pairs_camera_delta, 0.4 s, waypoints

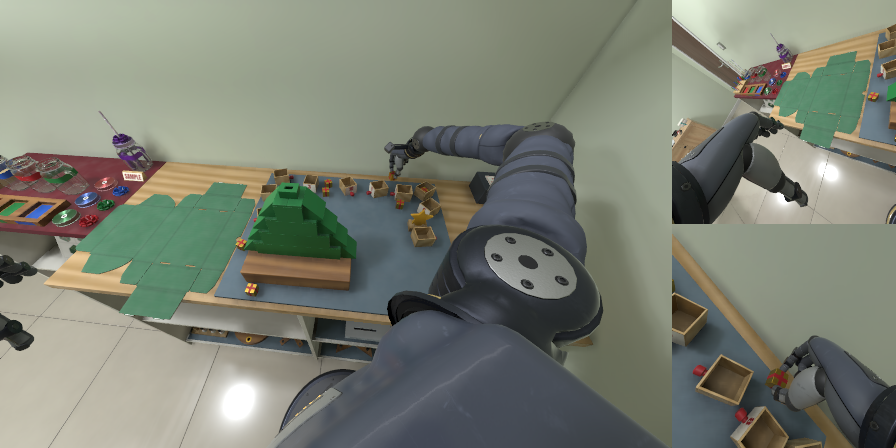R 228 -201 879, 0 65 76, -21 -75 63, 11, tips 15 28 124, 16 65 125, 7 44 65, -10 40 59, -22 41 53. L -407 101 288, 0 64 77, 67 57 -48, 96, tips 15 12 123, 21 -106 124, 4 -106 125, -13 -107 122, -28 -104 102. Base. Head -42 50. Camera 618, 0 -64 -77

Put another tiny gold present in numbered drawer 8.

R: position x=+6 y=-3 z=-19 rotation rx=+0.1 ry=-11.1 rz=-13.1 grip=-11 thumb thumb_x=+1 thumb_y=+6 thumb_z=-2 index index_x=+1 index_y=-6 index_z=-1 middle middle_x=+0 middle_y=+1 middle_z=-1 ring ring_x=+0 ring_y=+0 ring_z=+0 little little_x=+0 little_y=+1 little_z=-1 | L: position x=+0 y=+0 z=+0 | base forward=+0 left=+0 turn_left=+0.0
